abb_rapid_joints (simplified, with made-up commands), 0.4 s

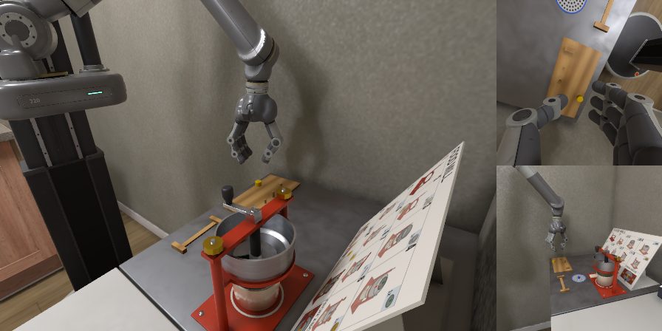R joints -76 53 -36 100 28 53 156, 415 410 142, -5 -4 -100, -88 -47 6, 40, tips 0 -33 176, 30 31 178, 0 31 178, -30 30 178. Torso joints 898. Base. Camera 943 -73 426, -69 59 -41, 67 74 -5
MoveAbsJ [-75.5,53.0,-35.6,99.7,28.0,53.1,156.1], v10, fine, tool0;
g_MoveTo 40.4;
Set_thumb [0.0,-32.8,176.1];
Set_index [30.3,30.6,178.1];
Set_middle [0.0,30.9,178.5];
Set_ring [-30.3,29.8,177.7];
Set_torso [898.2];
Set_base [0.0,0.0,0.0];

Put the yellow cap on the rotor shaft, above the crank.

MoveAbsJ [-77.3,59.9,-31.4,96.1,33.3,47.4,157.5], v300, fine, tool0;
g_MoveTo 40.3;
Set_thumb [0.0,-32.6,176.2];
Set_index [30.3,30.4,178.2];
Set_middle [0.0,31.0,178.4];
Set_ring [-30.3,29.7,177.8];
